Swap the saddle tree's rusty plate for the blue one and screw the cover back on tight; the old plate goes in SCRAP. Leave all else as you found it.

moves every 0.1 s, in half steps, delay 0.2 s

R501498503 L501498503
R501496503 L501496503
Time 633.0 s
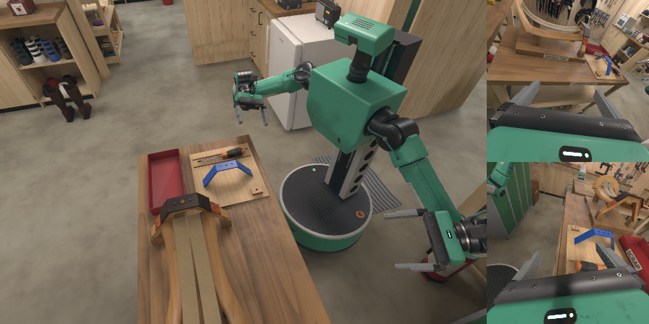C546 R506666459517541410414462467110e491706577 L585651325409540514506481598110e671707352

R501492503e500494500 L501490503e500492500
R501484503e500486500 L501482503e500484500
R501474503e500476500 L501474503e500476500
R501468503e501470498 L501466503e500468500
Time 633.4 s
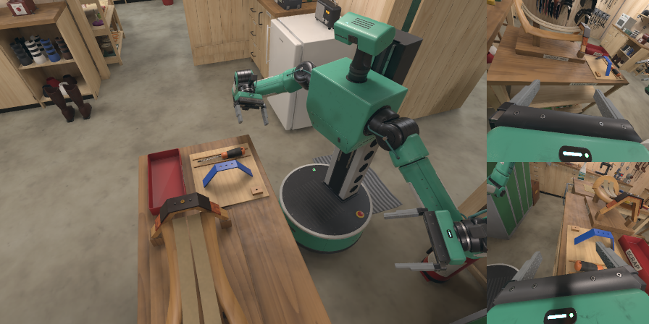C546 R506665459517541410414462467110e491706577 L585650325409540514506481598110e671707352

R501460503e501462498 L502460501e500460500
R502454501e499458497 L503454502e500456500
R502448501e498452496 L502448504e499450497
R501444503e496450495 L501442503e500446496
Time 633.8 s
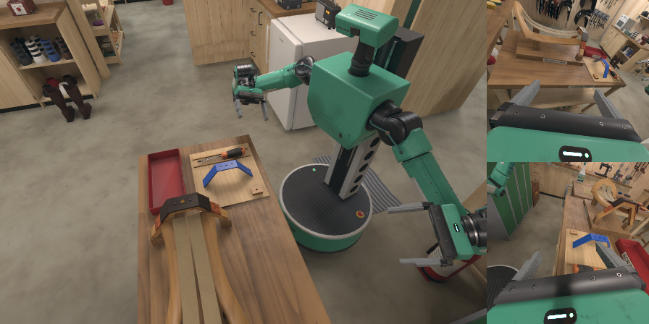C546 R506658459517541410414462467110e491699577 L585643325410540514506481598110e671700352

R501448503e497452498 L501446503e500448496
R501454503e498458499 L501452503e501454498
R501456503e500460500 L501456503e500458500
R501456503e500458500 L501456503e500458500
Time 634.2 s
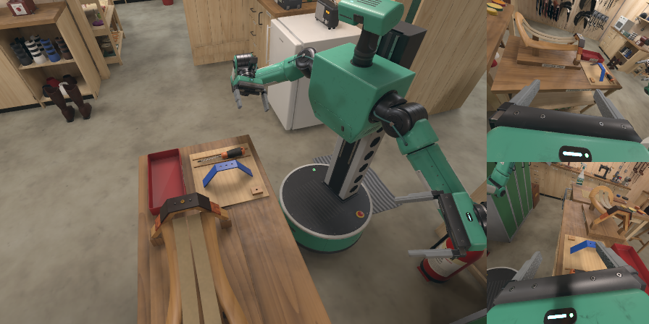C546 R506648459517541410414462467110e491689576 L585633325410540514506481598110e671689352

R501458503e502460501 L501458503e500458500
R502458504e500460500 L501456503e500458500
R502458504e501460498 L502456504e500458500
R501454503e499458497 L502454504e500456500
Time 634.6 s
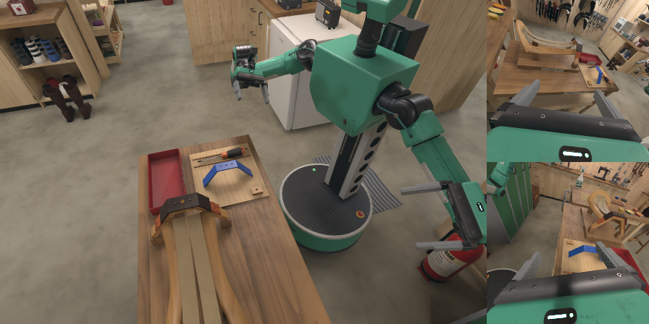C546 R505638459517541410414462467110e490680576 L585623325410540514506481598110e671680352

R501456503e501458498 L501456503e500456500
R501458503e502458501 L501456503e500458500
R501456503e500458500 L501454503e500456500
R501456503e500458500 L501454503e500456500
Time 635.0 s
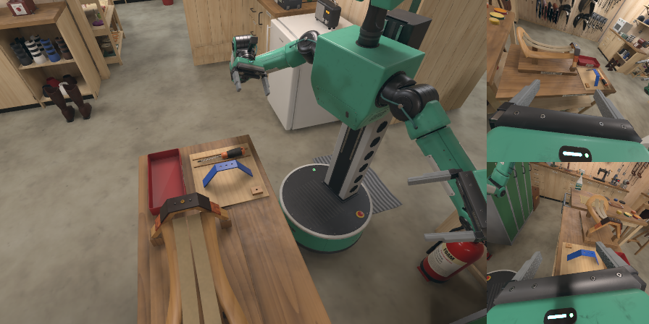C546 R506629459517541410414462467110e491671576 L585614325410540514506481598110e671671352

R501454503e499458497 L501454503e500456500
R501456503e500458500 L502456504e500458500
R501456503e500458500 L502456504e500458500
R502456504e500458500 L501456503e500458500
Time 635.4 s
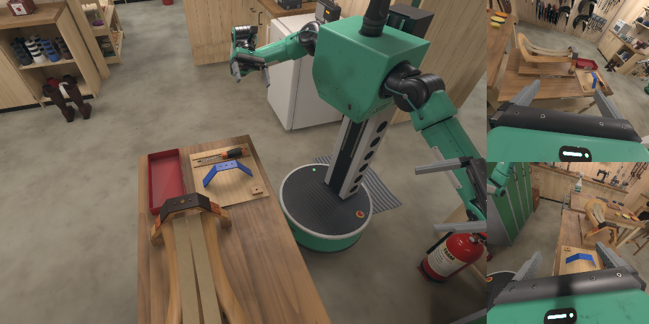C546 R505620459517541410414462467110e491662576 L585605325409540514506481598110e671662352

R502454504e499458497 L501452503e501454498
R501456503e501460498 L501454503e500456500
R501458503e502458501 L502456504e500458500
R501456503e500458500 L502456504e500458500
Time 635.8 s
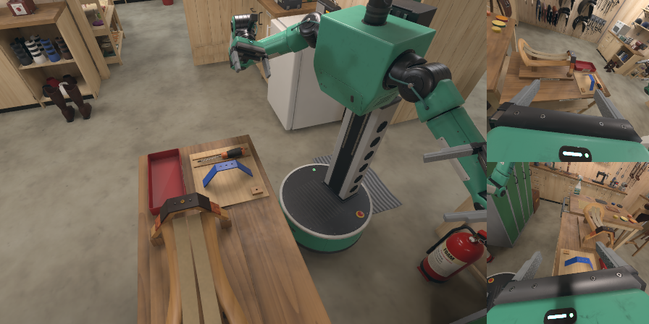C546 R506611459517541410414462467110e491653576 L585596325409540514506481598110e671653352

R502456504e500458500 L501456503e500458500
R501454503e499458497 L501454503e500454500
R501456503e501458498 L501454503e500454500
R501454503e499456497 L502452504e500454500
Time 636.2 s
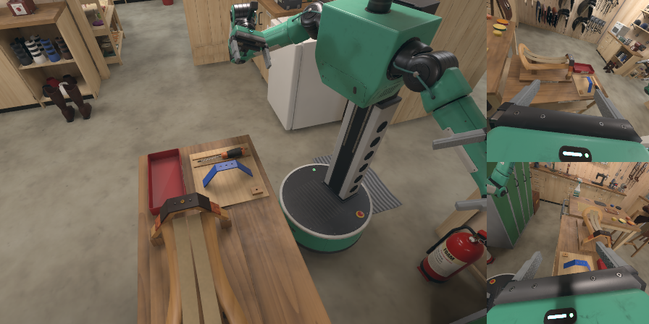C546 R506602459517541410414462467110e491644576 L585587325410540514506481598110e671644352

R502454504e500456500 L501452506e498456499
R502454504e500456500 L500454504e498456499
R501456503e500458500 L501456503e500456500
R501460503e502460501 L501460503e502460501
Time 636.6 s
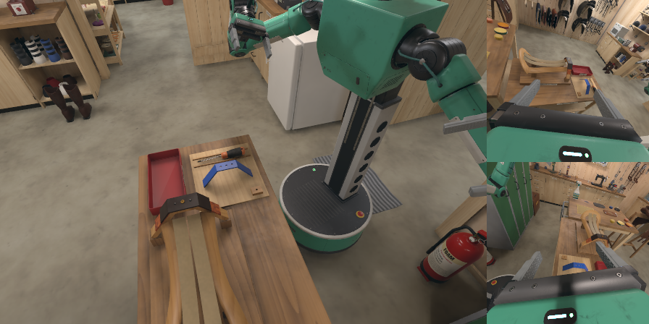C546 R506593459517541410414462467110e491634576 L585577325409540514506481598110e671635352

R501466503e505464503 L502464504e500464504
R502474504e505474503 L502474504e498474503
R501482503e502484501 L501482503e499482502
R501492503 L501490503
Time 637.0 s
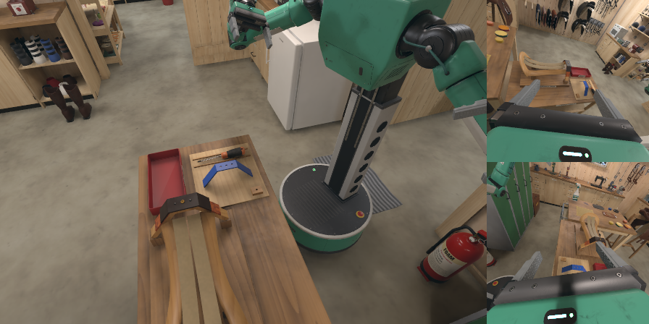C546 R506585459517541410414462467110e491626577 L585570325410540514506481598110e671627352

hold
hold
hold
B501501499
B508506493
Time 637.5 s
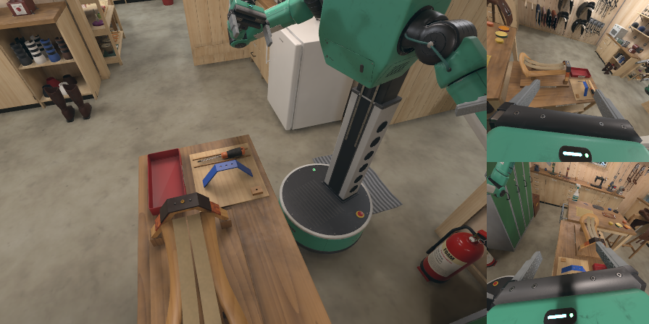C546 R505584459517541410414462467110e491624577 L585568325410540514506481598110e671625353

B519514483
B530523472
B539530464
B546535458
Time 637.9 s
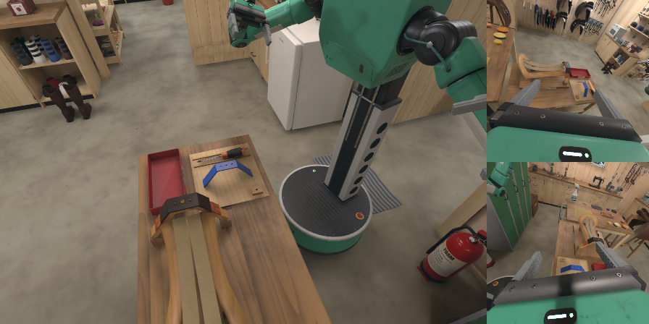C546 R504583460514540410413461469110e492624576 L581567324410540516509481598110e666624347

B550537455
B549537455
B545534458
B538528465
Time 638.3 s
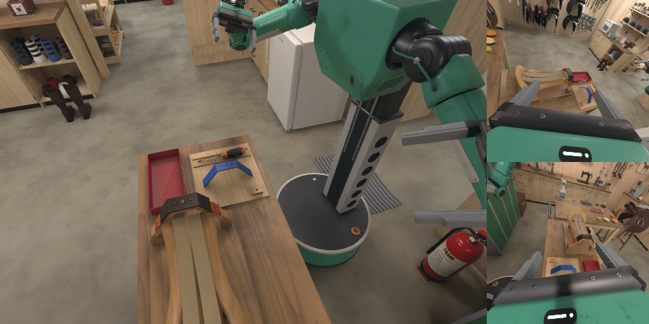C546 R490584450504541409410462479110e492624569 L550569306412540526520480596110e639624322

B528521473
B517513484
hold
hold
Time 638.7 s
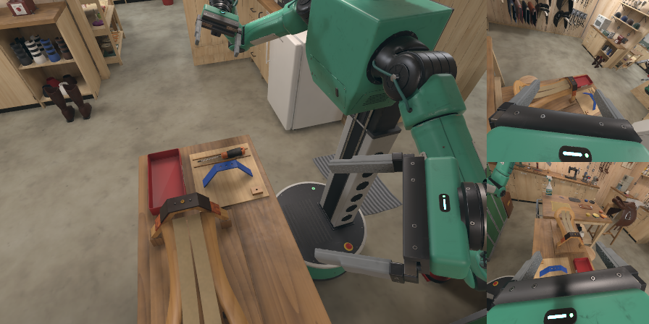C546 R477584445495541409408462488110e493623564 L522569296416540536530480593110e612624302

hold
hold
hold
hold
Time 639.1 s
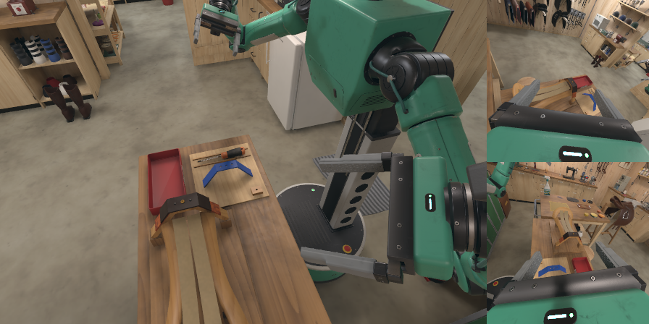C546 R477583446493541409408462490110e493623564 L520568297416540536531481593110e610625301

hold
hold
hold
hold
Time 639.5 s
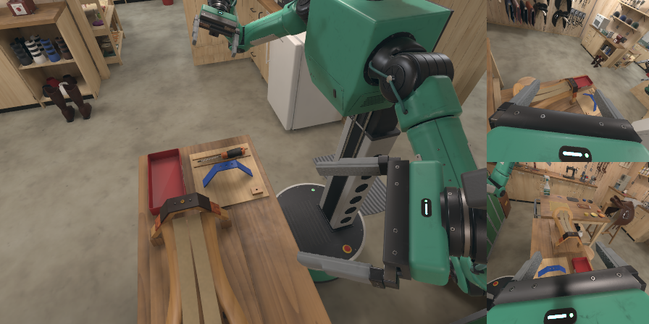C546 R476584445494541409408462489110e492624563 L519568295416540536531480593110e610624301

hold
Re500478519
Re503448542
Re505430553
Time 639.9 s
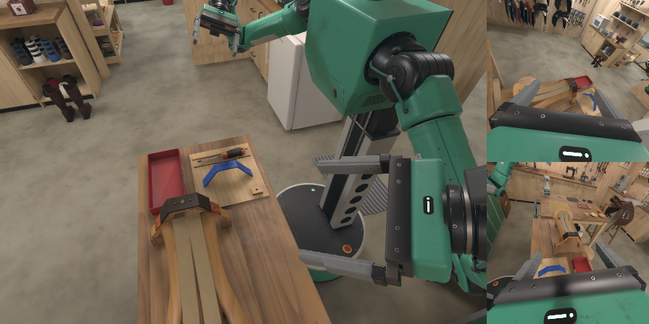C546 R476584446493541409408462489110e492623563 L520568296416540536531481593110e610625301

R504498505e507428549
Re509432543
Re509434536
Re509438531
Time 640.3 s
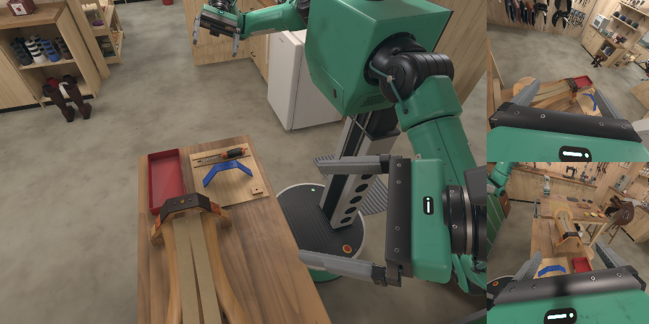C546 R476584446493541409408462489110e493611573 L520568296416540536531481593110e610625301

Re508440526
Re506444520
Re507446519
Re506450513
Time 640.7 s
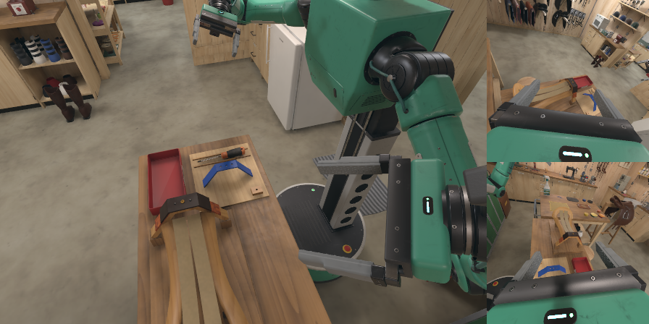C546 R476584446493541409408462489110e495597580 L520568296416540536531481593110e610624301

Re508450514
Re507454511
Re506454509
Re504460505
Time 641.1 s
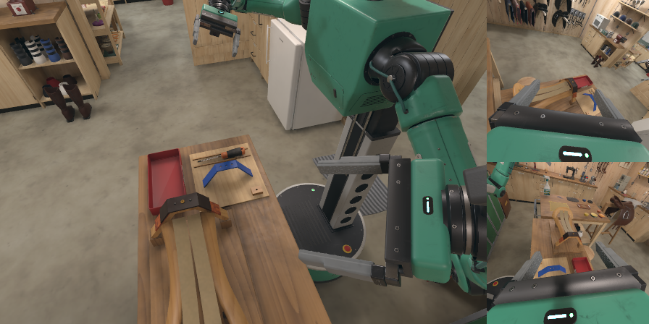C546 R476584446493541409408462489110e497586584 L520568296416540536531481593110e610625301

Re504460505 Le501500498
Re505460503 Le501498498
Re507458504
Re506460501
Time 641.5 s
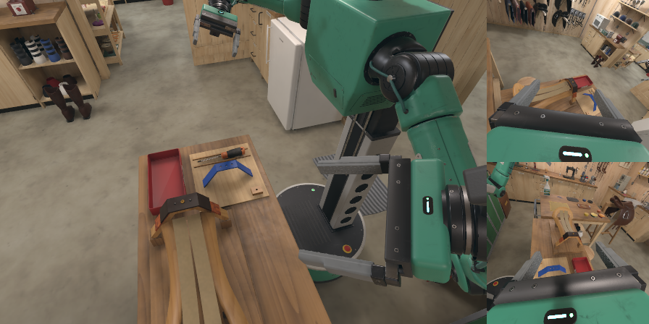C546 R476584446493541409408462490110e499577586 L520568296416540536531481593110e610625301

Re506462501
Re506462501
Re506464499
Re506464499
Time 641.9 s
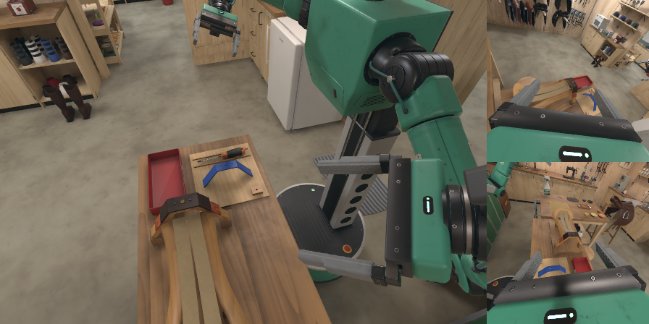C546 R476584446494541409408462489110e500569586 L520568296416540536531481593110e610624300

Re505464496
Re506458494
Re506460494
Re506462494
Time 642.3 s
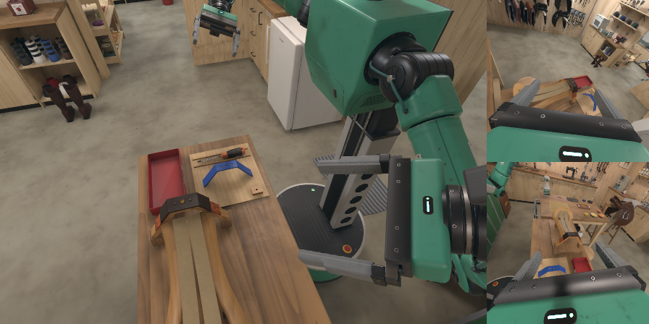C546 R476583446494541409408462489110e502561586 L520568296416540536531481593110e610624301

Re507462493
Re507462493
Re506462490
Re506462490
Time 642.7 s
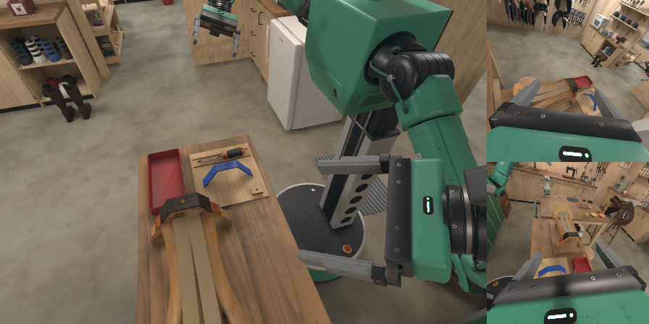C546 R476583446494541409408462489110e504553586 L520568296416540536531481593110e610624301

Re506466490
R502510501501502498460
R503528502501504498460
R504554500502508497460
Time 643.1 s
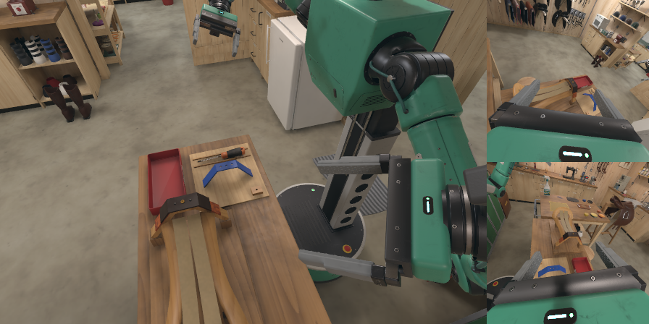C546 R476583446494541409408462489110e506545584 L520568296416540536531481593110e610624301

R506578499502514492460
R507574497502516492476
R506548499501512494500e483464466
R503528502502508497500e488488481
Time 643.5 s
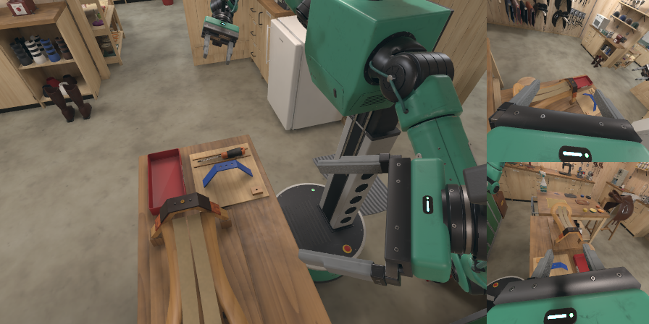C546 R477594445490542410407465494050e504541580 L520568296416540536531481593110e610624301

R501522506504508498500e487502490
R501522506504508498500e486506492
R502524504502508497500e485508491
R503524502502506497500
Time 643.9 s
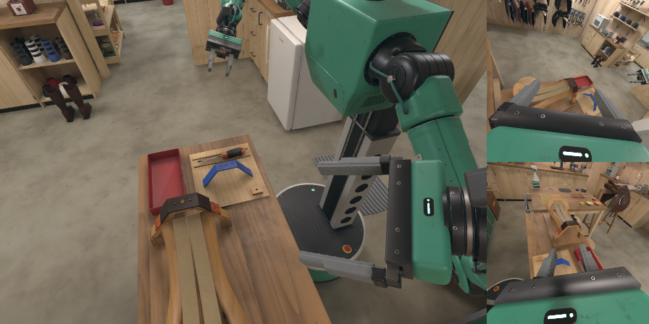C546 R477602445484544411405468501046e501536575 L520568296416540536531481593110e610624301

R504520500501506498500
R502520501501508498500
R502524501500508496500
R503546502504516490500
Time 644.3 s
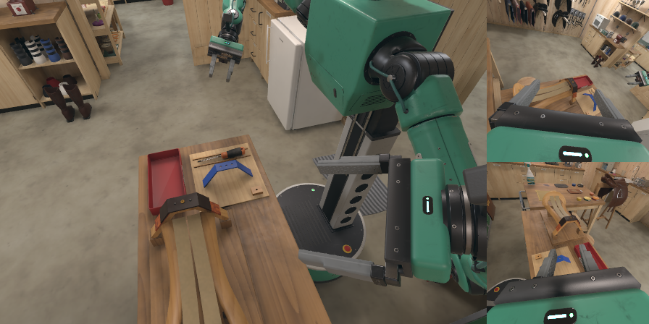C546 R477608445481546413405470505046e498538574 L520568296416540536531481593110e610624301

R503572502506526487500e453540469
R503584502507532485500e444560468
R502584504508534484500e445562464
R504578505508534484500e447552453
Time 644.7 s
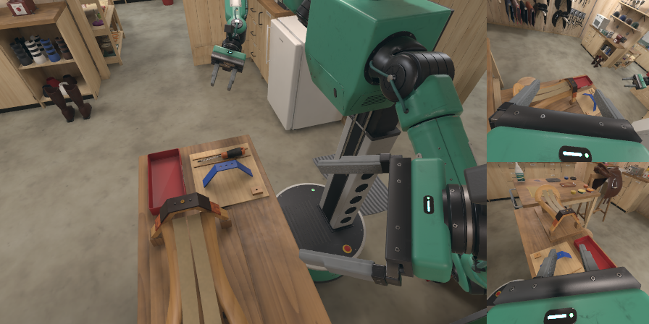C546 R478617445474549417404476516046e492542570 L520568296416540536531481593110e610624301

R505574503505534484500e448548447
R505570503505534484500e451546442
R503568502507534485500e453548439
R502568504508534484500
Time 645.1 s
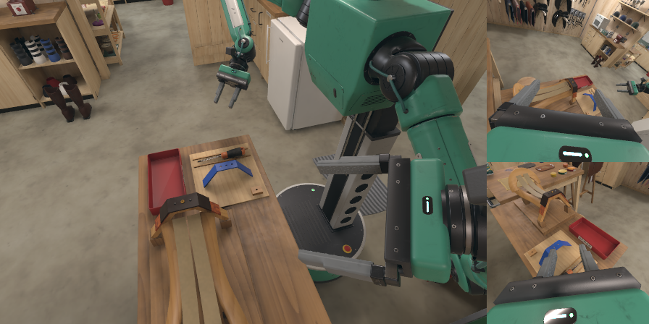C546 R478635445461557428409486538046e481554561 L520568296416540536531481593110e610624301

R504566505508534484500
R505564508508534484500
R504562505507534485500
R504560505507534485500e479564454
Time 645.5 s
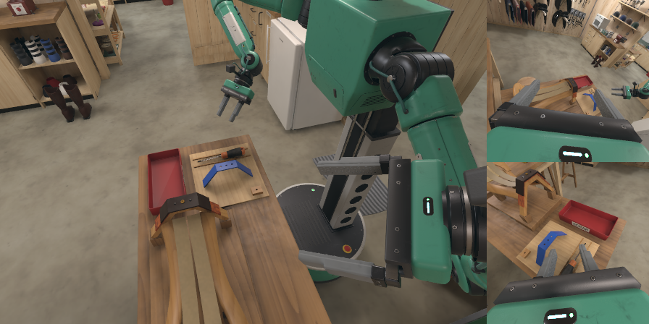C546 R478649445451565442420493559046e472564548 L520568296416540536531481593110e610624301

R504558505505534484500e488576469
R507558507506534483500e494580480
R507558507508532484500e493566472
R506554506507534485500e492552463
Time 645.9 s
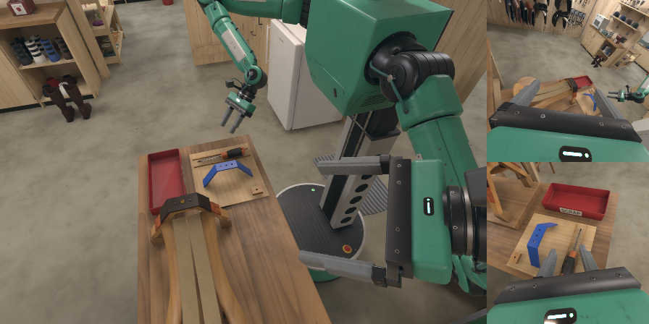C546 R479662445447574458437498577046e467577539 L520568296416540536531481593110e610624301

R507554504507534485500e494550464
R507550504507532485500e495542469
R506544506506528487500
R506532506504520490500
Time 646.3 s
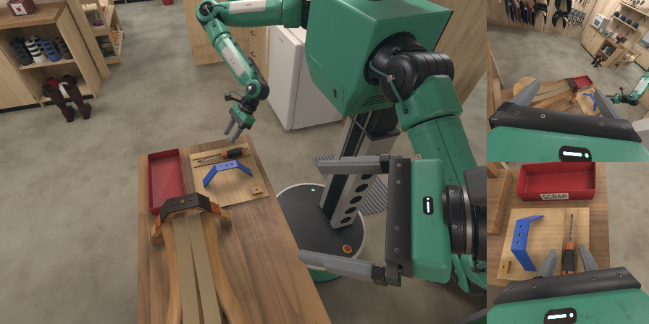C546 R480674446448582475457500590046e466590533 L520568296416540536531481593110e610625301

R504522505502514492500
R502510504
hold
R502498501500500500500
